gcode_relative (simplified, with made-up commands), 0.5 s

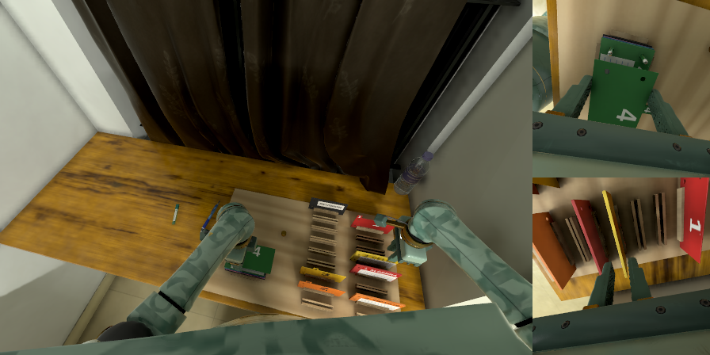R 294 -384 874, 0 0 -100, 95 -31 0, 20. L 344 43 836, 0 0 -100, 95 -31 0, 75. Base. Camera 96 -7 1540, 60 -5 -80, -9 -100 0

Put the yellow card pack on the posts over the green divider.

T1 G91 G1 X0.2 Y0.3 Z-19.4 A-0.6 B-0.4 C0.3 S19.8
T2 G91 G1 X2.7 Y13.0 Z-2.5 A0.0 B0.0 C0.0 S72.5
